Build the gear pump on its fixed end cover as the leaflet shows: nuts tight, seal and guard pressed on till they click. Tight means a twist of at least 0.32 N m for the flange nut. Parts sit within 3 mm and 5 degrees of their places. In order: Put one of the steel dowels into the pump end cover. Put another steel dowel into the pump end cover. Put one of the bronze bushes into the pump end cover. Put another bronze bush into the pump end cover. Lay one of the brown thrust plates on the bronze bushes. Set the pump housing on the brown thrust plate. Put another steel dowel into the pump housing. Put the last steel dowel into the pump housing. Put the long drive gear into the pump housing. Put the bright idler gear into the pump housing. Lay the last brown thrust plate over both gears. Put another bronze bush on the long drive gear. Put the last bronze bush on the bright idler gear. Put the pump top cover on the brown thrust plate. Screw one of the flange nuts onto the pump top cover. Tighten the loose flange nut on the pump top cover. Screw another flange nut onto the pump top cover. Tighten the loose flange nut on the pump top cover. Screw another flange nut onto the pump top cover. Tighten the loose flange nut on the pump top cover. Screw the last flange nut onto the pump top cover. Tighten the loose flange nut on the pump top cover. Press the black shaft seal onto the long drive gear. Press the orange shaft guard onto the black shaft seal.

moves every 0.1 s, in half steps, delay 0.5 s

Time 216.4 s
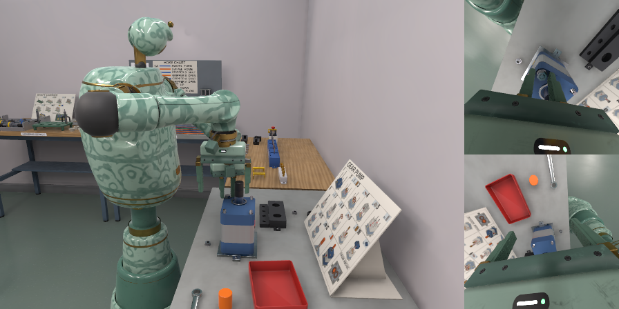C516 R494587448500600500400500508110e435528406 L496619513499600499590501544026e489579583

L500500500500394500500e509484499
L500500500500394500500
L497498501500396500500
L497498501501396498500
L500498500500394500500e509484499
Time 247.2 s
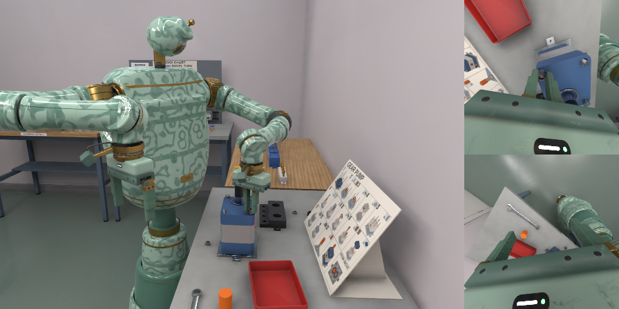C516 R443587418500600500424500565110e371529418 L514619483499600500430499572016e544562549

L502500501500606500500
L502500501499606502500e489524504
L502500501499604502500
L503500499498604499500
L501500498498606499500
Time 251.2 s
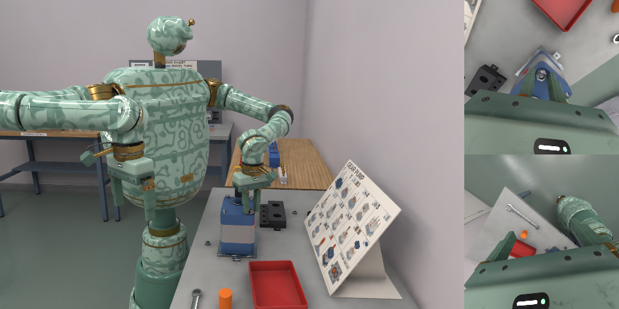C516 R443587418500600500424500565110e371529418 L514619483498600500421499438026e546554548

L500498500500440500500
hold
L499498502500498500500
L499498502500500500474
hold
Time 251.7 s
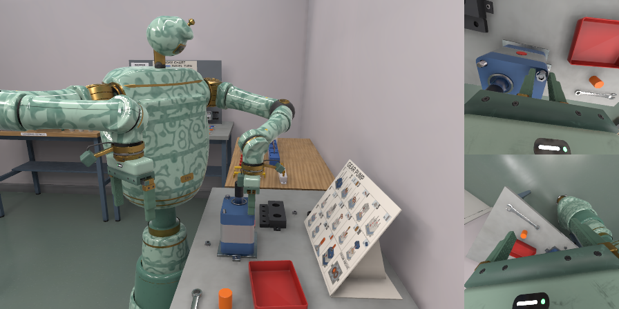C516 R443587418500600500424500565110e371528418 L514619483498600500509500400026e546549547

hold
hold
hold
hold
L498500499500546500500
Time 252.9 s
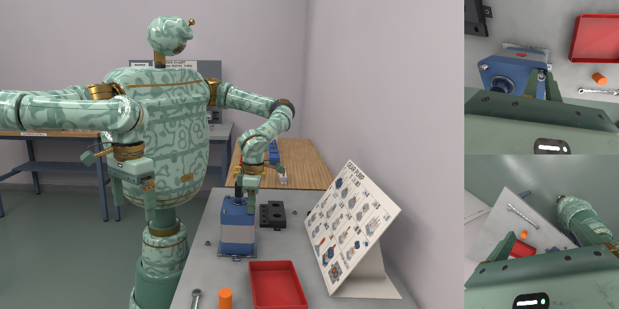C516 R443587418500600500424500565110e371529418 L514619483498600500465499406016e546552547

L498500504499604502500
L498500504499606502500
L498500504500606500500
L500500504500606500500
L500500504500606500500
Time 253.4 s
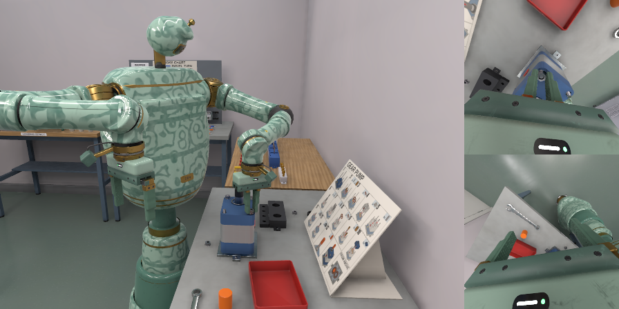C516 R443587418500600500424500565110e371529418 L514619483499600500402499479016e545557548

L500500504500604500500e493524506
L501500503500604500500
L501500503500606500500
L501500503500606500500
L501500503500604500500
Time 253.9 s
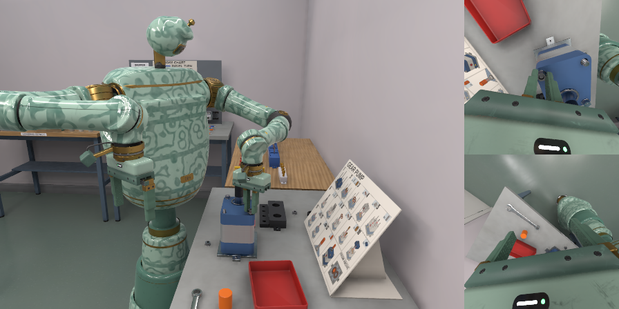C516 R443587418500600500424500565110e371529418 L514619483499600500431499572016e544562549

L502500501499604502500e491524507
L502500501499606502500
L502500501498606499500
L500500500498604499500
L501500498497604501500
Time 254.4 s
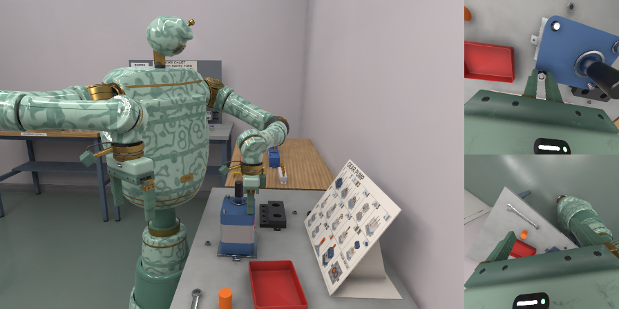C516 R443587418500600500424500565110e371529418 L514619484499600500524500597016e542567550

L501500498497604501500e488524503
L499500497497606501500
L499500497499598502510
L499500497499560502500
L498500499497520501500
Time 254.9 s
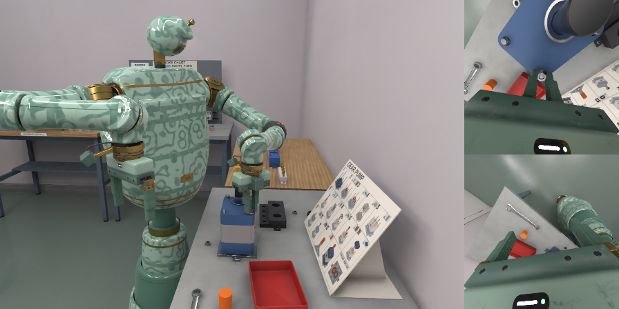C516 R443587418500600500424500565110e371529418 L514619484499600500595501532016e540572551

L497500501
L499500502500500500500
hold
hold
L498498499500454500500
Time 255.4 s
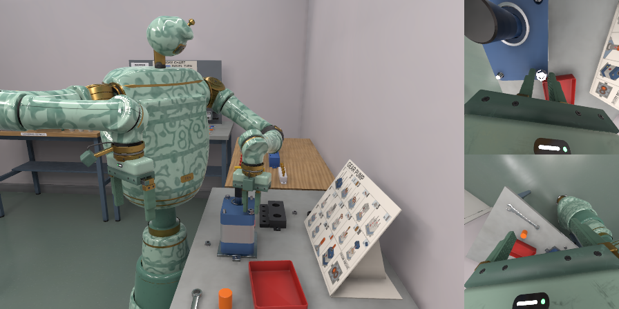C516 R443587418500600500424500565110e371529418 L515619483498600499594501466026e538575551

L500498500500410500500e507490499
L501500503500396500500
L499500502500396500500
L499498502500394500500
L500498500502394501500
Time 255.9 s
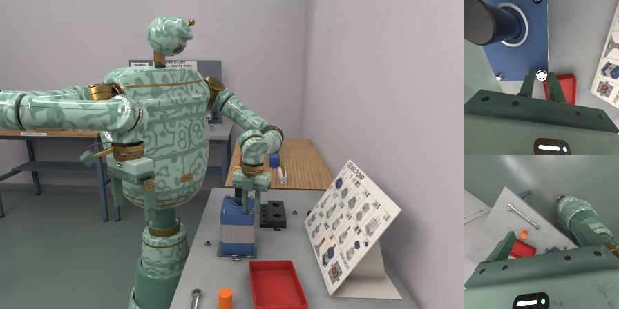C516 R443587418500600500424500565110e371529418 L514619483498600499598502479026e538575551

L500500500502396501500e506484496
L499498502501396498500
L499498502501394498500
L500498500500394500500
L500500500500396500500e505488498
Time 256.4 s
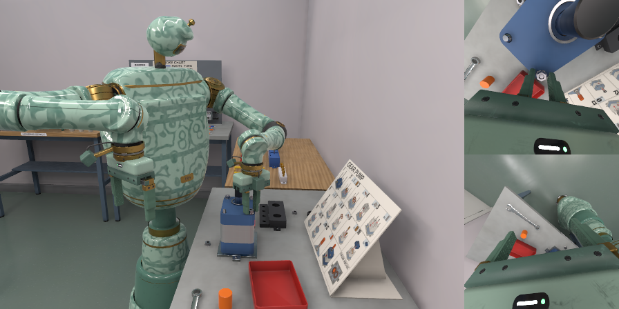C516 R443587418500600500424500565110e371529418 L514619484499600499570502571026e541570551

L500500500500396500500
L499500502500394500500
L500498500500394500500
L499498502502396501500
L500498500502396501500
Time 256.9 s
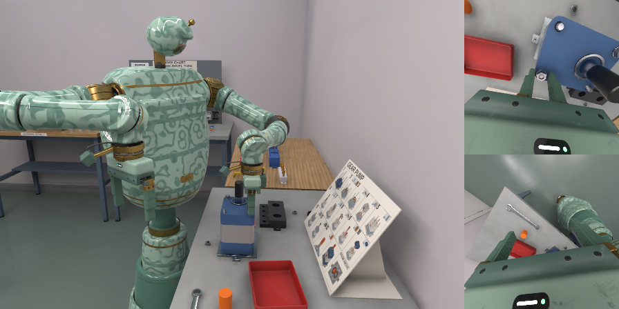C516 R443587418500600500424500565110e371529418 L514619484499600500478500597026e543565550

L500498500500394500500e503486497
L500500500500394500500
L500500500500396500500
L500498500500396500500
L500498500500394500500
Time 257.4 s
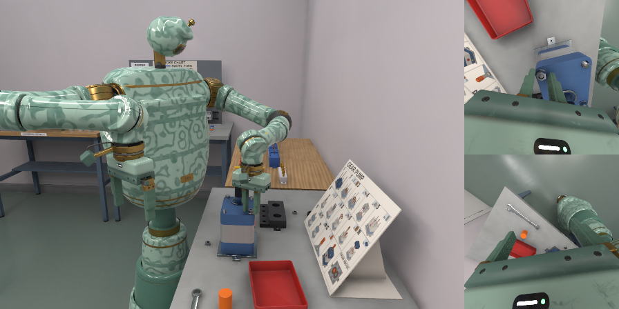C516 R443587418500600500424500565110e371529418 L514619484499600501406499533026e544559549

L500498500500394500500
L500498500500396500500e503486499
L499500502500396500500
L501500503500396500500
L502498501500402500500
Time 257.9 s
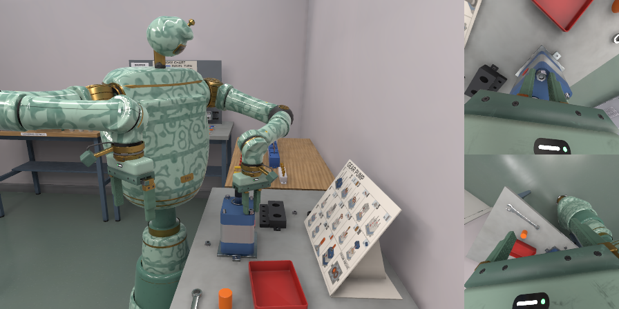C516 R443587418500600500424500565110e371529418 L514619483498600500422499438026e546554548

L500498500500440500500
L500500500500480500500
hold
L499498502500500500474
hold
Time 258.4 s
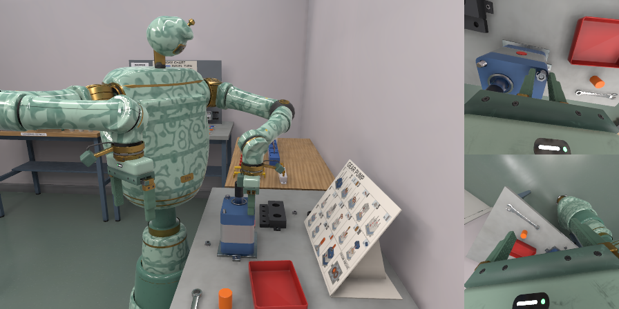C516 R443587418500600500424500565110e371529418 L514619483498600500509500400026e546549547

hold
hold
hold
hold
L500500500498546499500
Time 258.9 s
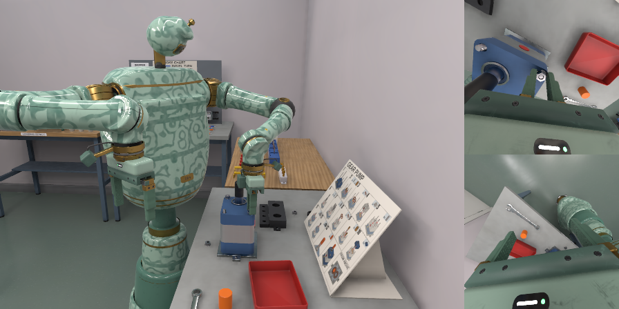C516 R443587418500600500424500565110e371529418 L514619484498600500518501402017e546549547

L498500499497590501500
L498500499499604502500
L498500499500604500500e496526505
L497500501500604500500
L497500501500604500500
L499500502500606500500
L499500502499606502500
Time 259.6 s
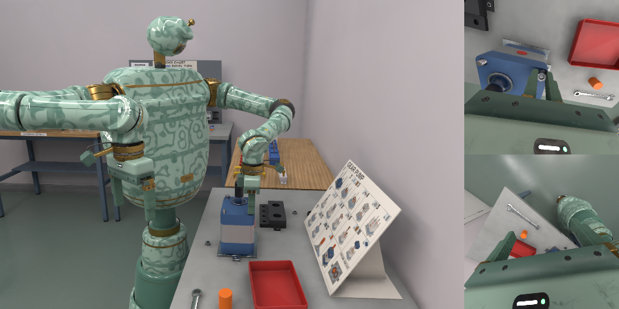C516 R443587418500600500424500565110e371529418 L514619484498600500474499403016e546551547

L499500502499604502500
L498500504500604500500e496524505
L498500504500606500500
L498500504500606500500
L501500503500604500500
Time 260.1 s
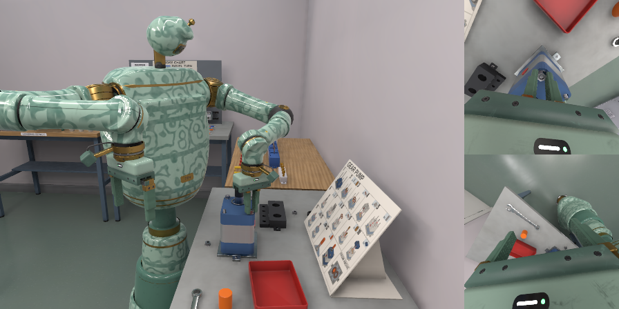C516 R443587418500600500424500565110e371529418 L514619483499600500405499470016e545557548

L501500503500604500500
L501500503500606500500e493522506
L501500503499606502500
L501500503499604502500
L501500503500604500500
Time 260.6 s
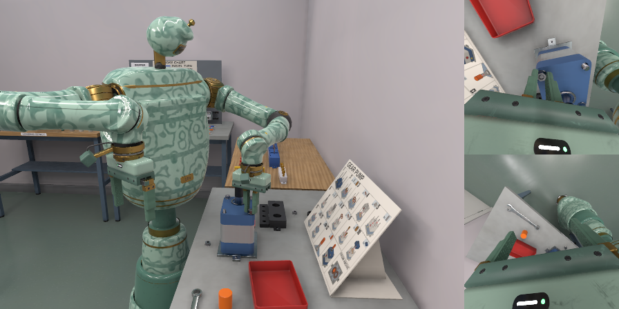C516 R443587418500600500424500565110e371529418 L514619483499600500424499565016e544562549

L502500501498606499500
L502500501498606499500e489524504
L500500500498604499500
L500500500497604501500
L500500500499606502500
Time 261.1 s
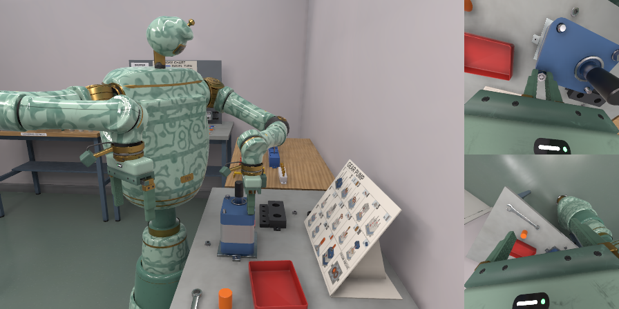C516 R443587418500600500424500565110e371529418 L514619484499600500514500599016e542567550

L500500500500606500500
L499500497497604501500e486522503
L499500497497598501510
L498500499499560502500
L498500499500520500500
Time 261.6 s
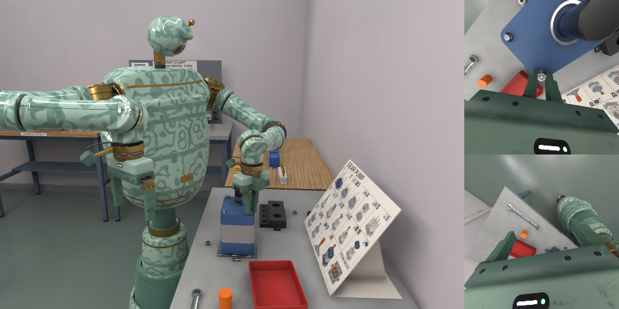C516 R443587418500600500424500565110e371529418 L514619484499600499591502541016e540572551

hold
hold
hold
hold
L500500500500456500500
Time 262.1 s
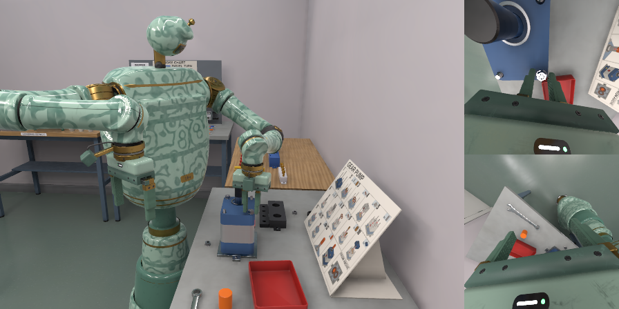C516 R443587418500600500424500565110e371528418 L515620484498600500594502466026e538575551

L499500502500410500500
L499500502500396500500e509488499
L500498500500396500500
L499498502500394500500
L500498500500394500500
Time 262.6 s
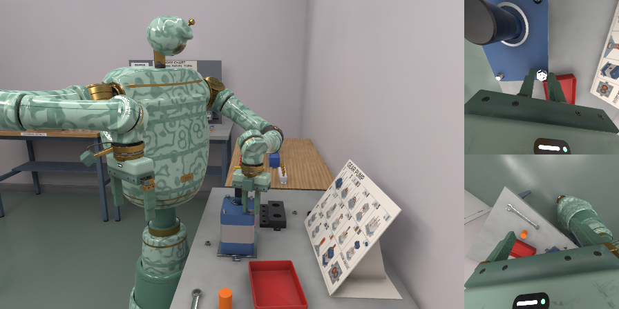C516 R443587418500600500424500565110e371528418 L514620483498600499595501470026e538575551

L499500502502396501500e505486498
L499498502502396501500
L500498500500394500500
L500500500501394498500
L499500502500396500500
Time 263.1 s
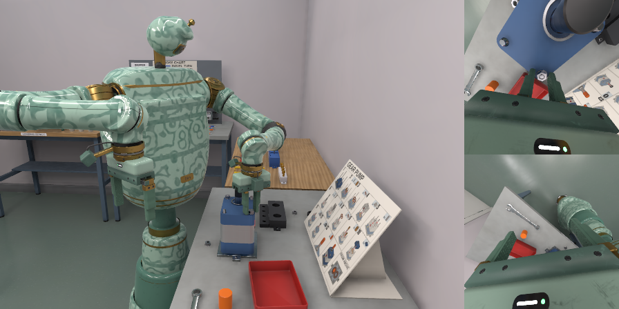C516 R443587418500600500424500565110e371529418 L514620484499600499577502564026e541570551

L500498500500396500500e505486498
L500498500502394501500
L500498500500394500500
L500500500500396500500
L500498500500396500500
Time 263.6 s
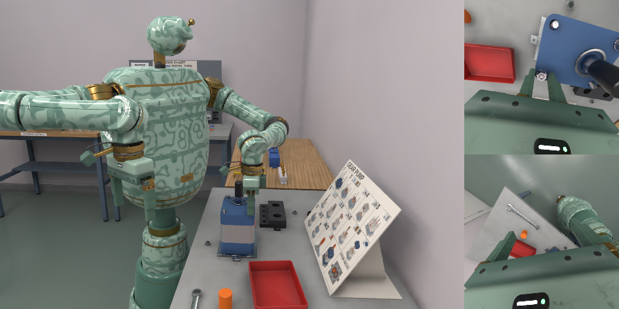C516 R443587418500600500424500565110e371528418 L514620484499600500487500599026e543565550

L499498502502394501500
L499500502502394501500e503486497
L500500500500396500500
L500498500500396500500
L502498501500394500500
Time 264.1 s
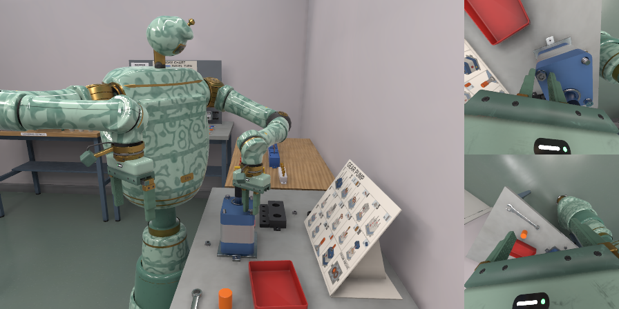C516 R443587418500600500424500565110e371528418 L514620483499600500410499543026e544560549

L502498501500394500500
L500500500500396500500
L500500500500396500500e502488496
L500498500500396500500
L500498500500402500500
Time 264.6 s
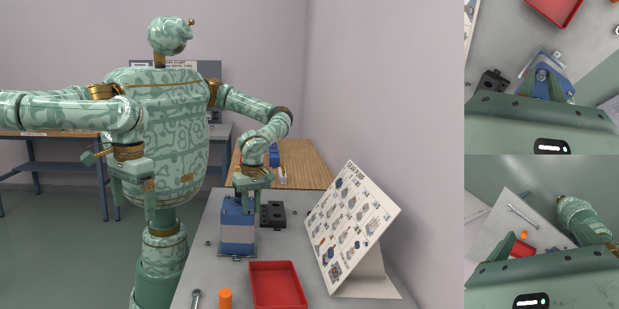C516 R443587418500600500424500565110e371528418 L514620483498600500416499446026e545555548

L499498502500440500500
L499498502500480500500
hold
L500500500500500500474
hold
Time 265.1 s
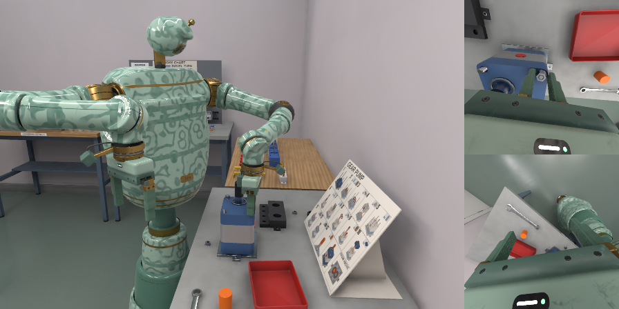C516 R443587418500600500424500565110e371529418 L514620483498600500500500400026e546550547

hold
hold
hold
hold
L500500500500544500500
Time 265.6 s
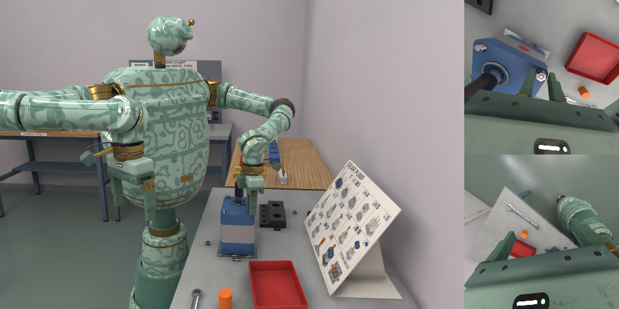C516 R443587418500600500424500565110e371529418 L514620484498600500518500402017e546549547

L498500499500586500500
L498500499499600502500
L498500499499600502500
L497500501500600500500e496526505
L497500501500600500500
L497500501499600502500
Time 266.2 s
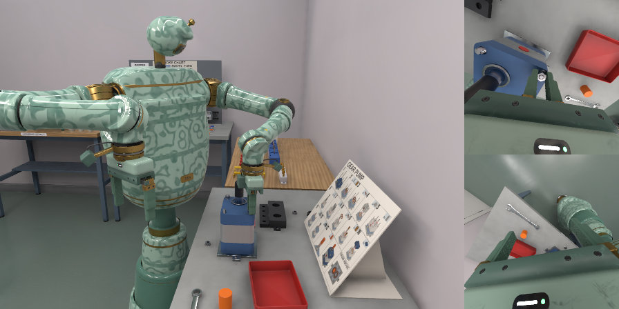C516 R443587418500600500424500565110e371529418 L514620484498600500495500400016e546551547

L499500502499602502500
L499500502499602502500
L498500504500600500500
L498500504500600500500
L498500504499600502500e495524507
